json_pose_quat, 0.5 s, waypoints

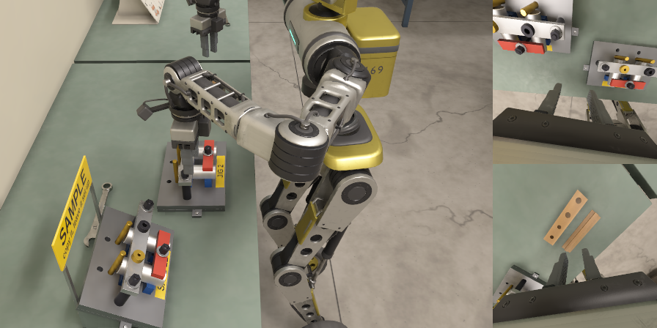R 300 -330 172, 0 0 -100, -69 -72 0, 28. L 373 249 219, 0 0 -100, -22 -97 0, 50. Base. Camera 355 1099 924, -9 -76 -65, -99 12 0
{"right": {"position": [0.300, -0.330, 0.172], "rotation": [0.002, 0.928, -0.372, 0.002], "gripper": 0.028}, "left": {"position": [0.373, 0.249, 0.219], "rotation": [0.001, 0.994, -0.113, 0.001], "gripper": 0.050}, "base": [0.000, 0.000, 0.000]}

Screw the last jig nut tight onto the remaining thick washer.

{"done": true}
